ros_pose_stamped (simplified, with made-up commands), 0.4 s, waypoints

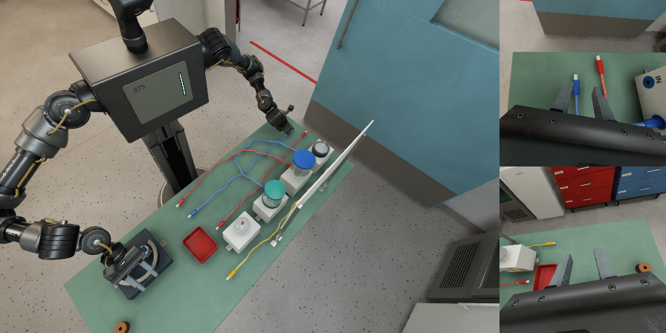R 546 -364 239, 73 17 -67, 23 -97 0, 40. L 306 569 68, 10 62 -78, 99 -16 0, 36. Base. Camera 767 -183 1077, -35 36 -87, 64 77 6
right_pose: {position: {x: 0.5459, y: -0.3639, z: 0.2387}, orientation: {x: -0.907, y: -0.106, z: -0.405, w: 0.047}}
right_gripper: {position: 0.0403}
left_pose: {position: {x: 0.3059, y: 0.5693, z: 0.0680}, orientation: {x: -0.717, y: -0.612, z: -0.253, w: 0.215}}
left_gripper: {position: 0.0364}
base: {forward: 0.0000, left: 0.0000, turn_left: 0.000}

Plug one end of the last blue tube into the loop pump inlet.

right_pose: {position: {x: 0.5459, y: -0.3641, z: 0.2385}, orientation: {x: -0.907, y: -0.106, z: -0.405, w: 0.047}}
left_pose: {position: {x: 0.2957, y: 0.5827, z: 0.0627}, orientation: {x: -0.694, y: -0.632, z: -0.254, w: 0.231}}
